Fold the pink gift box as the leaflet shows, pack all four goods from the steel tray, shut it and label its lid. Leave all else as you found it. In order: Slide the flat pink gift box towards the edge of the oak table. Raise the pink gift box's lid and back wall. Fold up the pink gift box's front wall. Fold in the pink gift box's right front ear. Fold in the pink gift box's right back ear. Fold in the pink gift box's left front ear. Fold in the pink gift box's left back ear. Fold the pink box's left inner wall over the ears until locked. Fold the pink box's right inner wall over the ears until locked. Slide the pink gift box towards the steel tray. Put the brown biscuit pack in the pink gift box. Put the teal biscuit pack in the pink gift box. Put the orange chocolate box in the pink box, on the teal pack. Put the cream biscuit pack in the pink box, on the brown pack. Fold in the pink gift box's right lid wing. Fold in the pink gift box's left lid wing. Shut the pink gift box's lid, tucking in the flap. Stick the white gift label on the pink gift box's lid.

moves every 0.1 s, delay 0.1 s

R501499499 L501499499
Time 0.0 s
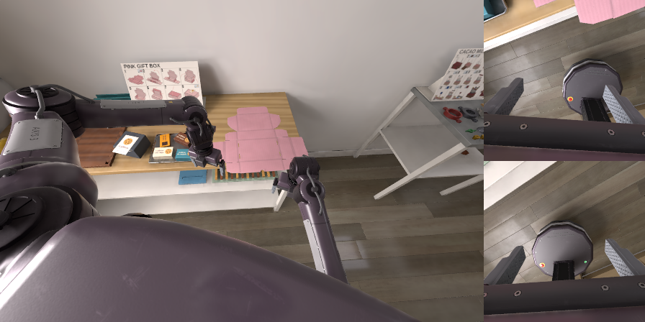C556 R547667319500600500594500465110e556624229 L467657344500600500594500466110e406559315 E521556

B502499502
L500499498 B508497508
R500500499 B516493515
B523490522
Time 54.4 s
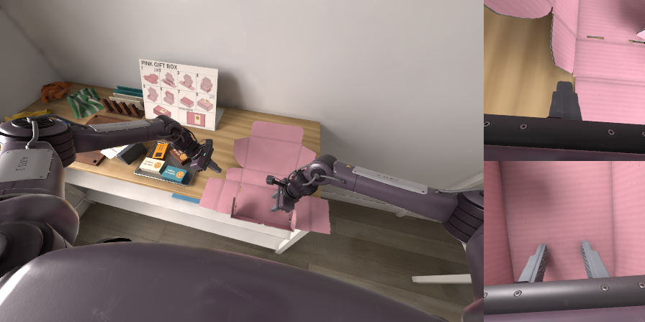C555 R532672318470595506520500598046e609578273 L477665356558580488480499402000e407568309 E512555

L527510493500500495500
L523509480499500495500
L516503476499500495500
L506496472
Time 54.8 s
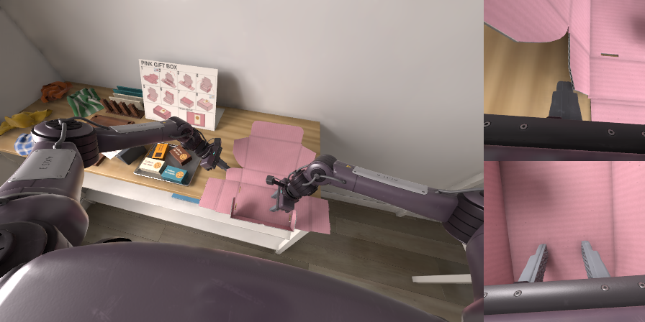C555 R532672318470595506520500598046e609578273 L487668353564576487480500402000e407572308 E512555

L503492465500500499500e478495486
L509493465504498502500e479493486
L517494468509497504500
L527496473512497504500
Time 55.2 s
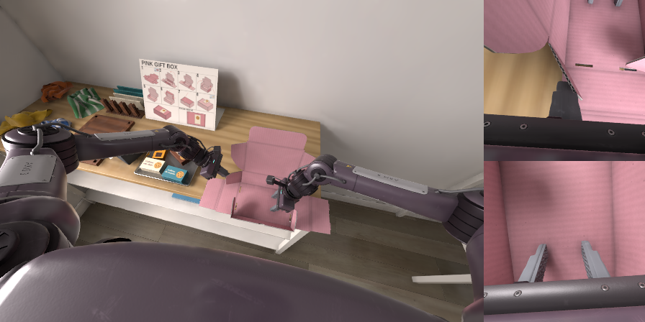C555 R532672318470595506520500598046e609578273 L490664341564576492482505402000e399570302 E512555

L530497483514496505500
L532500492510497503500
L533505500504498501500
L529510507
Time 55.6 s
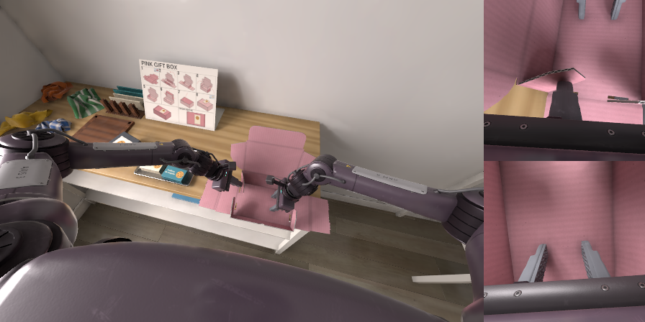C555 R532672318470595506520500598046e609578274 L502664335560580508486519403000e402573304 E512555

L523511510
L512507507
hold
hold
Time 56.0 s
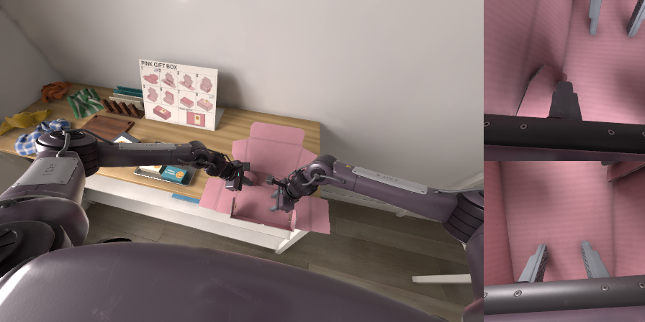C555 R532672318469595506520500598046e608578273 L510668338559580508487519403000e408576306 E512555

hold
hold
hold
hold
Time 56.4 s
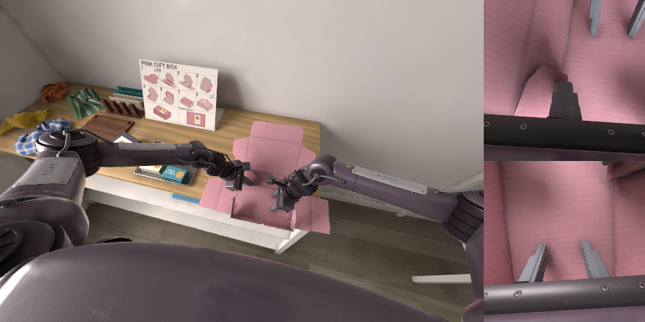C555 R532672318470595506520500598046e609578274 L510667338560580508487520403000e408576307 E512555

hold
L499502500
hold
hold
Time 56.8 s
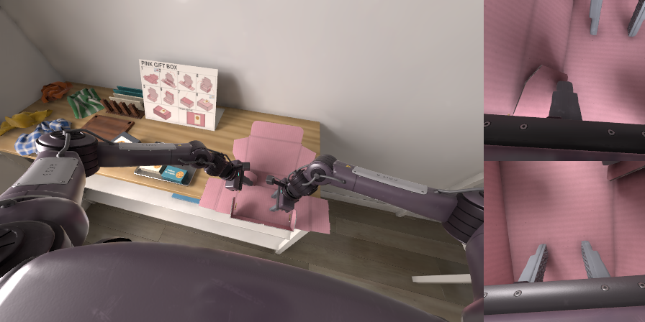C555 R532672318469595506520500598046e609578274 L510668338560580508487520403000e408576306 E512555

hold
L487491495
L474483491e476483490
L465484497
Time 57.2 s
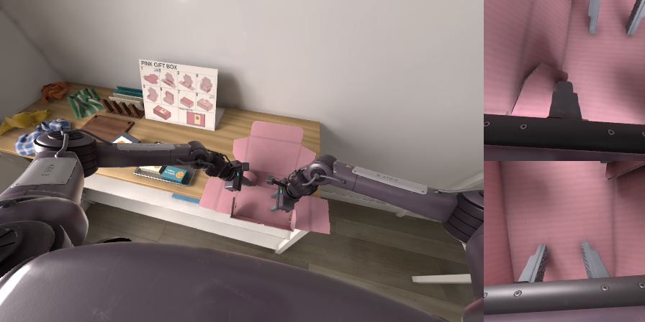C555 R531672318469595506520500598046e608578273 L506665336559580508487520403000e402573304 E512555

L463490504501501500500
L471494503505505501500
L481497496509510503500
L487499491512512504500
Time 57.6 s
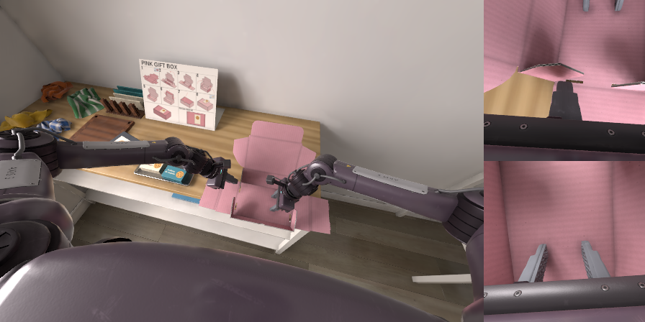C555 R532672318470595506520500598046e609577274 L492661336559580509482525405000e394567298 E512555

L489499490513513504500
L489499491513513504500
L489499490513513504500
L490499490514513504500
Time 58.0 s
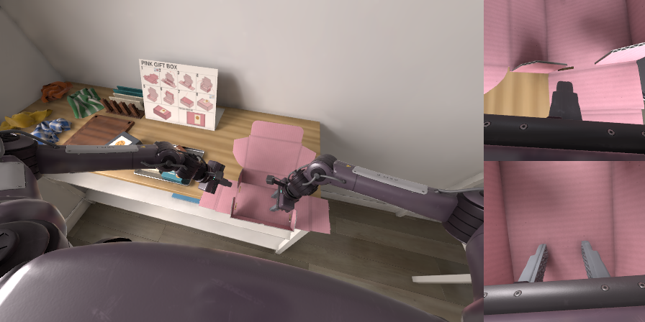C555 R532672318470595506520500598046e609577274 L487661332556582514462541417000e389565293 E512555

L490498490514512503500
L489498490513512503500
L489499490513513504500
L489499490513513504500
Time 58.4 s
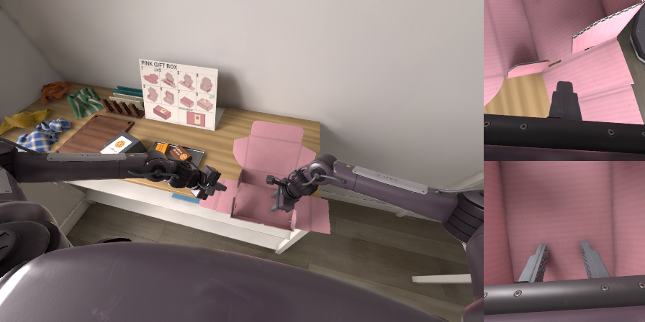C555 R532672318470595506520500598046e609577274 L482660328555581521445554436000e385563288 E512555

L490499490513512504500
L490498490513512504500
L489498490513513503500
L489498490514513503500
